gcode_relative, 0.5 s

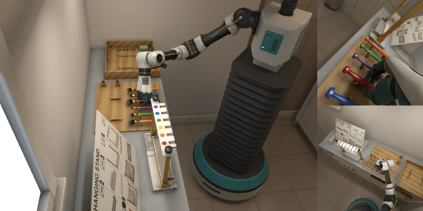R 510 -426 38, 4 -4 -100, 72 69 0, 11, tips 15 34 124, 24 60 125, 7 60 125, -10 40 64, -21 39 57. Base. Camera 1378 243 1016, -61 -41 -68, -60 80 6

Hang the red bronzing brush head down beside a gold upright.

G91 G1 X-0.1 Y6.6 Z52.5 A1.5 B-0.6 C-3.5 S0.0
M100 (ring) 0.1 -0.1 -4.4
M100 (little) -0.4 0.9 -3.3
